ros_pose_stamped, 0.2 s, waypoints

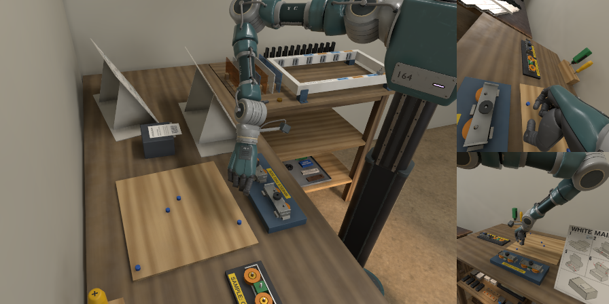R 374 -270 89, -2 1 -100, 86 51 -1, 11, tips 17 28 106, 17 66 107, 6 43 74, -10 40 66, -22 39 60. Base. Camera 968 119 754, -63 -49 -60, -64 77 4
pose: {position: {x: 0.3738, y: -0.2703, z: 0.0890}, orientation: {x: -0.497, y: -0.867, z: 0.001, w: 0.009}}
gripper: {position: 0.0112}
thumb: {thumb_x: 0.0171, thumb_y: 0.0285, thumb_z: 0.1058}
index: {index_x: 0.0175, index_y: 0.0661, index_z: 0.1074}
middle: {middle_x: 0.0062, middle_y: 0.0433, middle_z: 0.0744}
ring: {ring_x: -0.0097, ring_y: 0.0402, ring_z: 0.0662}
little: {little_x: -0.0215, little_y: 0.0390, little_z: 0.0597}
base: {forward: 0.0000, left: 0.0000, turn_left: 0.000}

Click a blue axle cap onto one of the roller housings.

pose: {position: {x: 0.3886, y: -0.2643, z: 0.0809}, orientation: {x: -0.598, y: -0.802, z: 0.002, w: 0.005}}
gripper: {position: 0.0115}
thumb: {thumb_x: 0.0171, thumb_y: 0.0282, thumb_z: 0.1059}
index: {index_x: 0.0173, index_y: 0.0663, index_z: 0.1075}
middle: {middle_x: 0.0061, middle_y: 0.0434, middle_z: 0.0740}
ring: {ring_x: -0.0102, ring_y: 0.0401, ring_z: 0.0661}
little: {little_x: -0.0212, little_y: 0.0390, little_z: 0.0601}
base: {forward: -0.0001, left: 0.0000, turn_left: 0.000}
